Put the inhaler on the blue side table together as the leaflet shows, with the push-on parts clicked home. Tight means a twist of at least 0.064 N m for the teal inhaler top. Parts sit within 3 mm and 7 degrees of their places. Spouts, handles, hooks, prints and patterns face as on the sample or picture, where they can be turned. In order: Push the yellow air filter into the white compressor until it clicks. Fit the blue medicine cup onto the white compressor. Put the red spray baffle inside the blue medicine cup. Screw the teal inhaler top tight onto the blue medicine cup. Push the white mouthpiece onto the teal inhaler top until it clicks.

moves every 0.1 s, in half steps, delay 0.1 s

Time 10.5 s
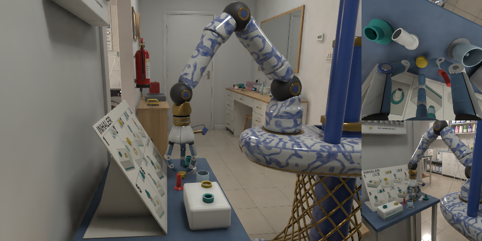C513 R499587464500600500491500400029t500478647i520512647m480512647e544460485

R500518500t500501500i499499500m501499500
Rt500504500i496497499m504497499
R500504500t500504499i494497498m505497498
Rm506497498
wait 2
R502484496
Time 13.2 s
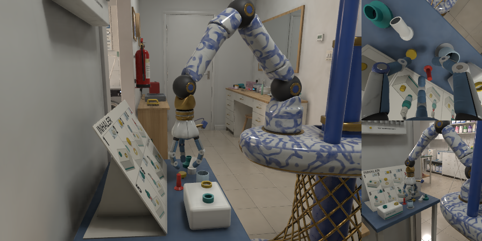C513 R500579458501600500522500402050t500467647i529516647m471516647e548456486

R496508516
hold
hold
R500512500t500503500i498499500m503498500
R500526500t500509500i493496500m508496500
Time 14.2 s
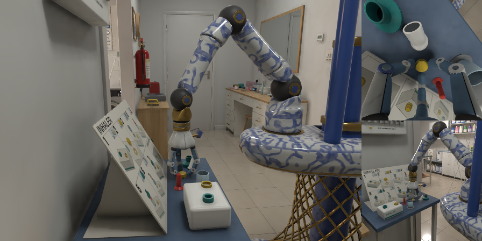C513 R498590463500600500525500403032t500476646i521512646m480512646e542462486

R500502502t500503499i495497498m505497498
Rt500507497i491495496m510494495
R500500500i492495496
Rm508495496
hold
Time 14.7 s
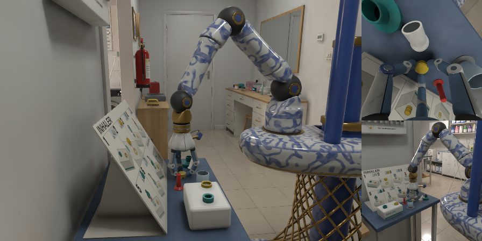C513 R498591463500600500525500403025t500479646i518510645m483510645e542462486

R500496500t500505498i493496497m507496497
R502478496i494497497m506497497
R506458487t500504499i495497498
R515442461i496497498m505497498
R524434436
R530438417t500504498i496498498m504498498
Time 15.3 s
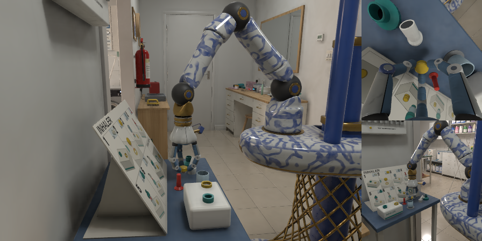C513 R500582459500600500525500403025t500478646i518510645m483510645e547458486

R533444407
R536454402t500503498
R536462400
R534472399
R532484405t500503499
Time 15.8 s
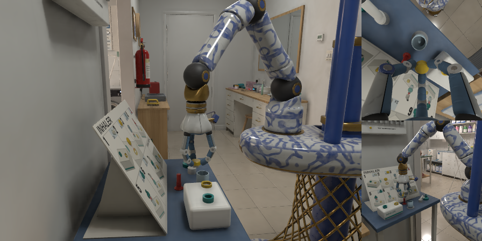C513 R510568434499600500525500403026t500478645i519511645m483510645e556454477

R523502430i497498499e505516458
R513514457
R506512481
hold
R500500500
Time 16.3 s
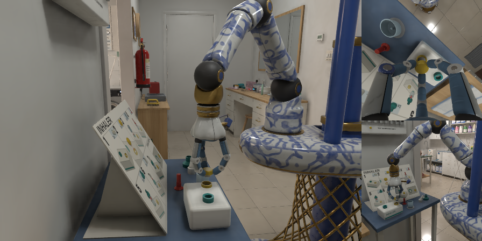C513 R515568417500600500525500403026t500478645i519511645m483510645e558457468

hold
R500502500
R498514500
R496528500
R496526500m503497499
R498516500
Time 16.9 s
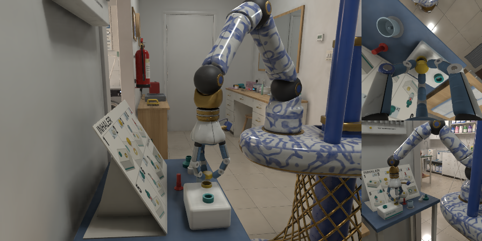C513 R515572417500600500525500403026t500478645i519511645m483510645e556458467

R500514500
R500512500
R500508500
hold
R500502500
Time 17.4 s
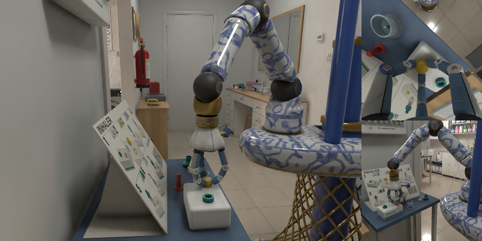C513 R515575417500600500525500403026t500478645i519511645m482510645e555460466

hold
Rt500506498i492495497m508496497
R500504500t500517492i479487487m521488487
R500508500t500529483i466480473m534481473
R500514500t500532479i463478467m537479467
R500520500i463479468m536479468
R500528500t500531480
R500536500i463479470
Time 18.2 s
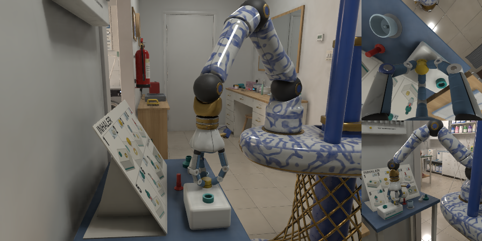C513 R515576417499600500525500403022t500480644i517510644m485510644e554461465

R500536500
hold
hold
R500522500
R500510500
R500502500
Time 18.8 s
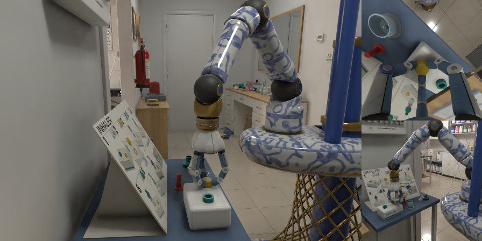C513 R515576417499600499525500403022t500481644i518510643m485509643e554461465

R500496500
R500496500
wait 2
R500498500t500517492i479488488m521488488
R500496500t500501500i499500500m501500500
R499480506t500499500i501500500m499500500
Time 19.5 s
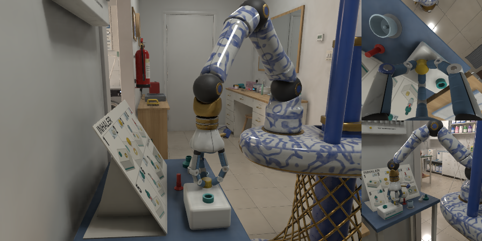C513 R515576417500600500525500403023t500480644i518510644m485509644e554460466

R500464518t500499499i501501499m499500499
R497462554t500498499i500500499m500500499
R498476586t500493501i505503501m493504501
R502502601t500486502i511507502m487508502
R506524597t500487502i512507502m486508502
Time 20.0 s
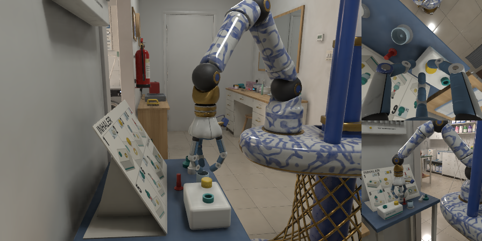C513 R514569428499600499525499403029t500476644i520511644m482511644e558454474

R507532575t500491501
R506530549502498498500t500496501i505503501m494503501
R503518523
Rt500499500
hold
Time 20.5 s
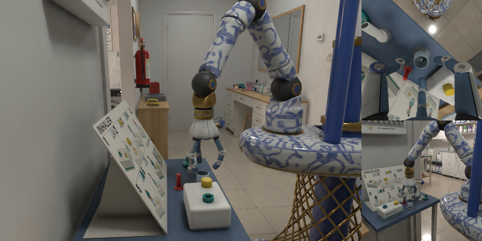C513 R515576445500600500526500403058t500463647i532518647m468519646e557452481

hold
R498514500t500506500i495497500m505497500
R498530500t500511500i490494500m509494500
R498536500t500511500i490494500m510494500
R498536500t500502500i495497499m504498499
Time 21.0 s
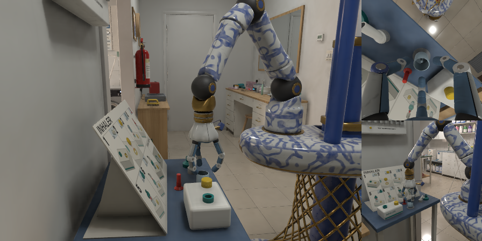C513 R515579445500600500526500403049t500468646i528516647m471517647e555454479

R500528500t500501500i498499500m501500500
R500520500i498499500m501500500
Rt500505499i494497498m506497499
R500502500t500508498i490494496m510494497
hold
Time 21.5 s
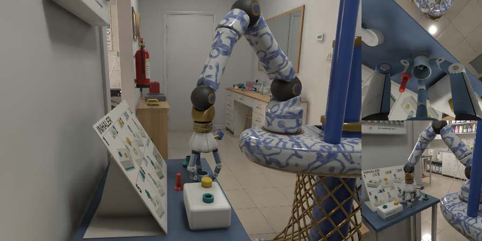C513 R515585445500600500526500403037t500473646i522513647m477514646e551457477

hold
R500476500
R500450496i492496497
R501426476t500506498m507496497
R498414449
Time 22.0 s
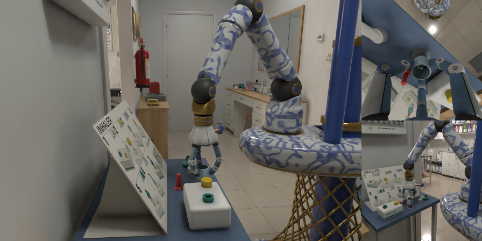C513 R515578444500600500526500403035t500474646i522512646m478513646e554454479

R497420421t500505498i493496497
R498436403e516504464
R497450391
R498462385i494496498m506497498
R498478387
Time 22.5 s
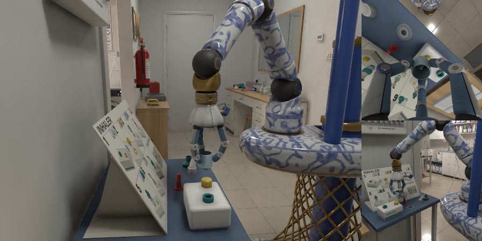C513 R514560420500600501526500403035t500474646i522512646m478513646e560453473

R497492393i494497498
R498510419
R498520451
R498514480
R501506494
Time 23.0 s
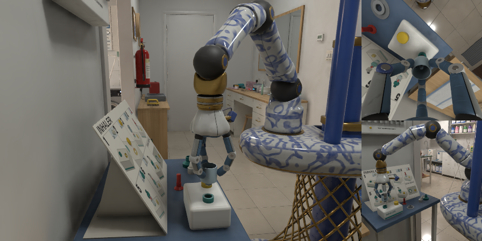C513 R514560398500600501526501403035t500474646i522512646m478513646e556463459

hold
hold
R498520502498500500500
R498538500498500498500
R498536500
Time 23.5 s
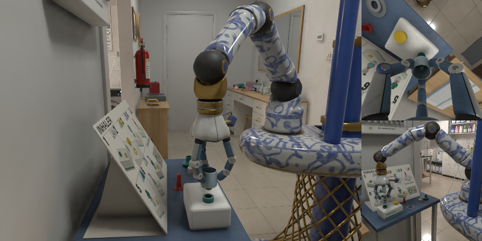C513 R514564398501600500526500403035t500474646i522512646m478513646e556464459

R500524500
R500518502
R500516500
R500510500
hold
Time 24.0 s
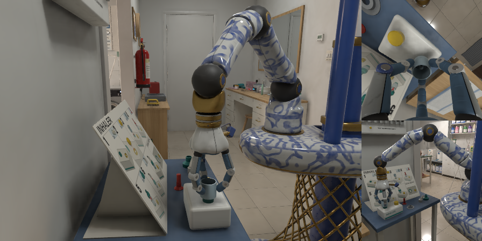C513 R514570397501600500526499403035t500474646i522512646m478513646e554468457

hold
R500504500t500515494i481489490m518489491
R500508500t500529485i465480475m534480476
R500512500t500540472i454474455m545473456
R500518500t500540472
R500528500m544474458
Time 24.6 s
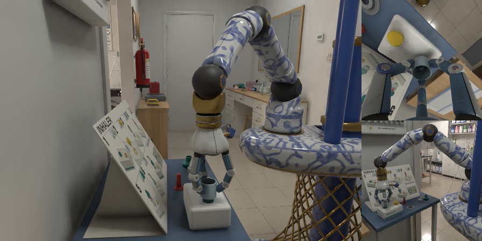C513 R514571398501600499526499403032t500476645i521512645m479512645e553468457

R502536500
R502536500t500538474
hold
R500534498
hold
R500532498
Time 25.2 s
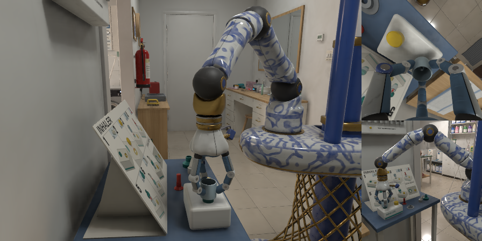C513 R514571398500600499526499403031t500477644i520513644m480513644e553468456

R500522500
R500510500
R500502498
R502496498
R502494500
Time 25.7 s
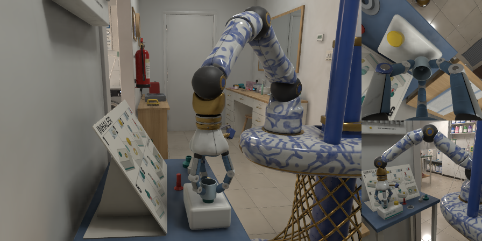C513 R514571398501600500526499403031t500476644i520513645m479512644e553468457

hold
hold
R500498500t500522490i473484484m527484484
R500494500t500501500i499500500m501500500
R502474500t500499500i500501500m499500500
R501452506t500499499i501500499m499500499
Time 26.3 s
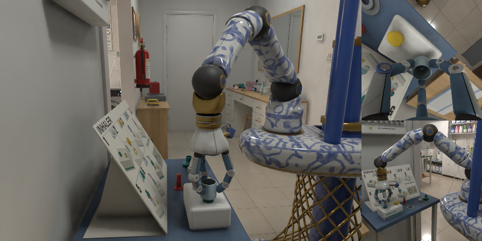C513 R514570398501600500526499403035t500474645i521514646m478513646e553468457

R496440532t500499499i501500499m500500499
R485446559t500498500i503501500m498501500
R471470587t500495501i506503501m495503501
R463496608t500495501i506503501m495503501
R458516614502500500500t500495501i505502501m496502501
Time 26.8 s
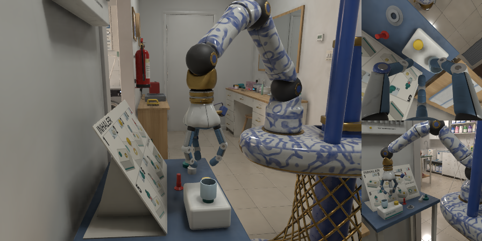C513 R509558413501600499526499403042t500471645i525516646m475515645e556459467

R457532610t500497501m497502501
R457544604t500498501m498501501
R460550594
R470548567
R479540538i501500500
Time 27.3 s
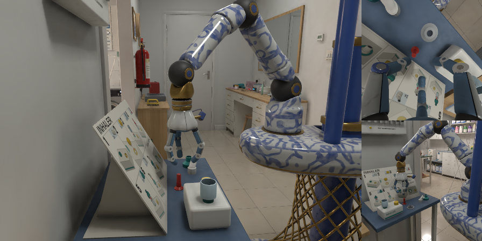C513 R498569441501600500526499403050t500466646i529517646m471517646e551457480

R492524515
R500506504500500502500
R500500500
hold
R500500500
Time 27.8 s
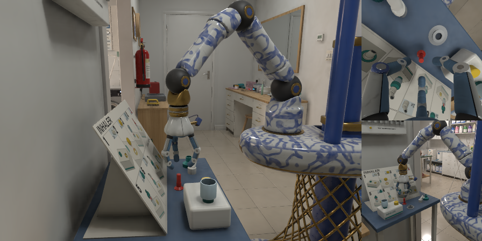C513 R496573444500600500526500403051t500466646i529517646m471517646e548459481

hold
R500502500t500505500i496498500m505497500
R498508500t500511500i491495500m509494500
R498514500t500511500i490494500m510494500
R500518500t500512500i490494500m510494500
R500520498t500512500i490494500m511494500
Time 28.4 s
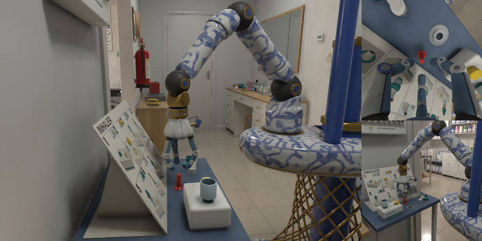C513 R496575444500600500526500403034t500476646i523513646m478512647e547460480

R498522498t500506500i495497500m505497500e494510485
R498522500t500504499i494497498m506497498e494510487
R500520500t500502500i498499500m502499500
R500516502t500501500i499500500m501499500
R500514500t500503499i496498499m504498498
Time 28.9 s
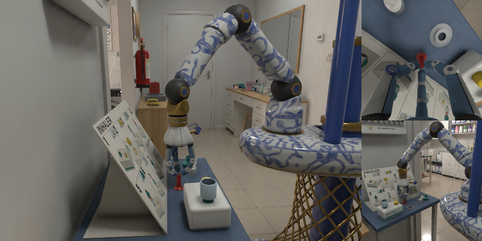C513 R496581444500600500526500403012t500486646i513508646m488507646e545462478

R500512500t500501500i499499500m502499500
R500508500m502499500
Rt500504498i495497497m505497498
Rt500508497i490494495m509495495
Rt500508496i490494494m510494494
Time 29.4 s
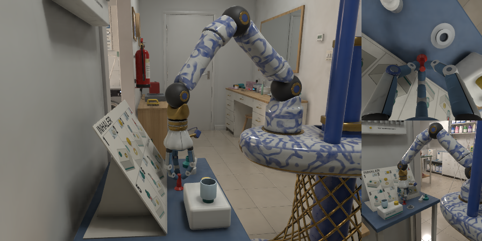C513 R496583444500600500526500403010t500487646i512507646m489506646e543464477

hold
hold
R502476496t500506497i492495496m508496496
R505450489t500505497i493496496m507496496
R514428467i493496497
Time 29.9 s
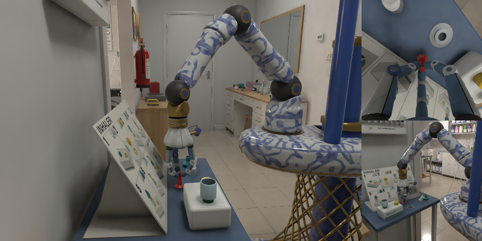C513 R496580443500600500526500403009t500488646i512507646m489506646e544463478

R521416444t500505498i494496497m506497497
R529418425
R535426412t500504498
R538436402i494497497
R539444396m505497497
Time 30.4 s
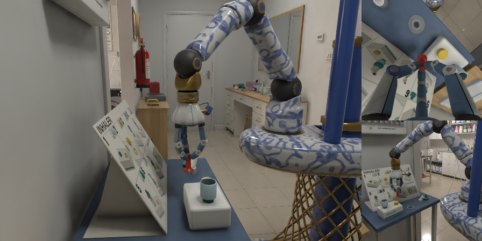C513 R503559424500600500526500403009t500488646i512507646m489506646e554456475

R539458396
R538472402
R529494425
R518510452
R509510479
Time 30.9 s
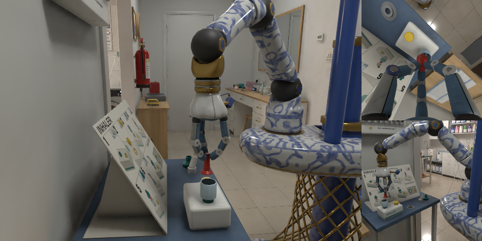C513 R513551399500600500526500403009t500488646i512507646m489506646e558460463

R503504494
hold
hold
hold
R500510500
R498522500
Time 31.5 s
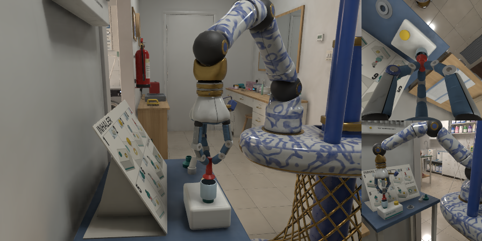C513 R514552398500600500526500403009t500488646i512507646m489506646e557461461

R498528500
R498526500
R500524500
R500520502
R500516502
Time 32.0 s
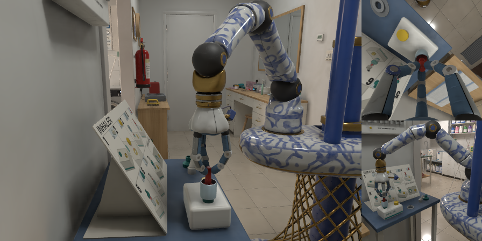C513 R513559398500600500526500403009t500488646i512507646m489506646e556464460

R500516500
R500518500
R500516500
R500508500
R500502500
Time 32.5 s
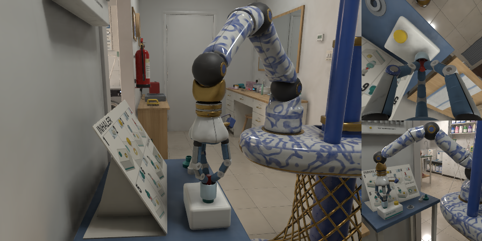C513 R513564398500600500526500403009t500488646i512507646m489506646e555465458

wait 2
Rt500503499i496497498m504498498
R500500500t500501500i499499500m501499500
R500498500t500499500i501500500m499500500
R500496502t500499500i501501500m499501500
R499484510t500498500i502501500m498501500
R497474522t500498500i502501500m498501500
R496478552t500494500i505503500m495503500
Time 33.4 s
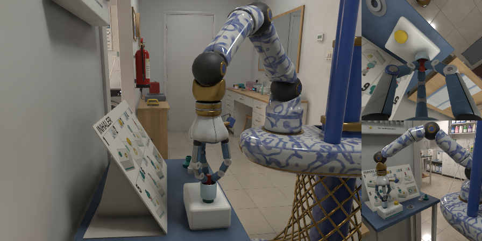C513 R513563398500600500526500403013t500486646i514508646m487507646e555464459

R492488582t500488500i510506500m490507500
R489498603t500487500i510506500m489507500
R490504614
R492508618
R492512618e514472550
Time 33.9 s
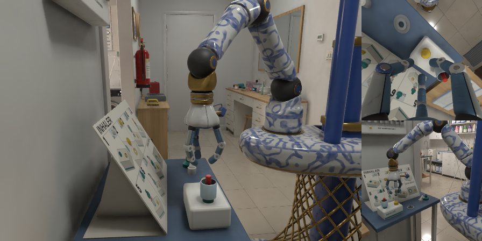C513 R511560421500600499526499403039t500472646i524514646m477514646e557454473

R492514616m499501500e513478544
R492516616
R490518616
R492522616
R492524614
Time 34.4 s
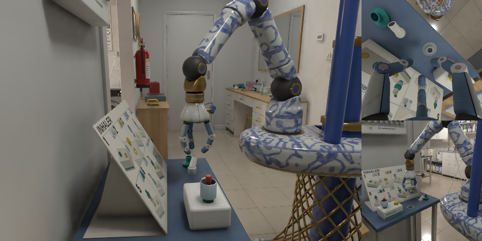C513 R508565454500600499526499403042t500471646i525515646m475515646e560448487

R492526614
R493530608
R494532596
R496532570
R499528544
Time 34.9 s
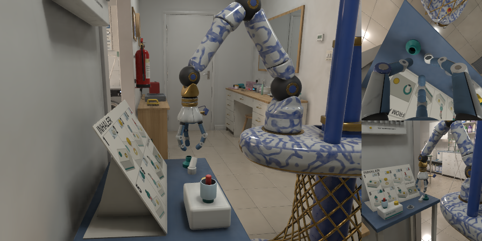C513 R506572484500600499526499403042t500471646i525515646m474515646e557448499

R499516522
hold
hold
hold
R498514500t500505500i496498500m504497500
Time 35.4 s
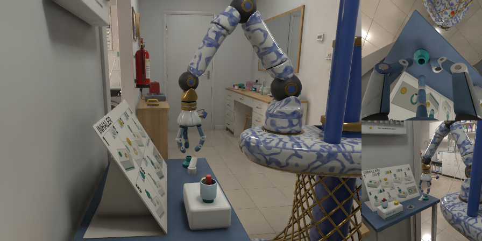C513 R506576490500600500526500403042t500471646i525515646m474515646e555449501

R498530500t500510500i491495500m509495500
R498538498t500511500i491495500m509494500
R500538498t500501500i498499500m502499500
R500528500t500504498i494496497m506496497
R500518500t500503500i497498500m503498500
